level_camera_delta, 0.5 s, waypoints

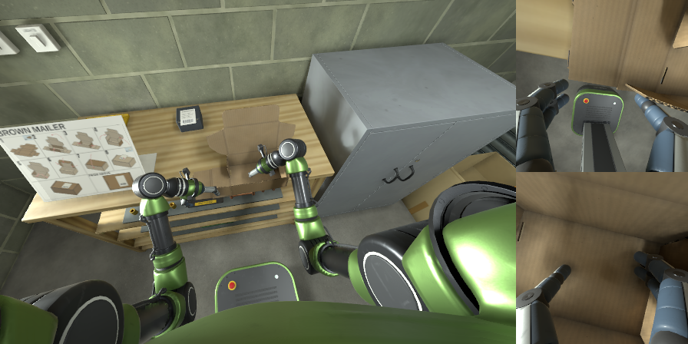R 17 673 453, -18 90 39, 87 -4 48, 91, tips 0 -54 146, 12 53 147, -12 54 146. L -218 660 311, 11 98 19, 95 -16 26, 95, tips 0 57 145, 12 -55 147, -12 -55 146. Base. Head -10 57. Camera 694, 0 84 55, 100 0 0

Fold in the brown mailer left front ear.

R501510499498500500499t500500499i500500500m500496502 L529498562494504502499t500499500i500499500m500500500 B500500500
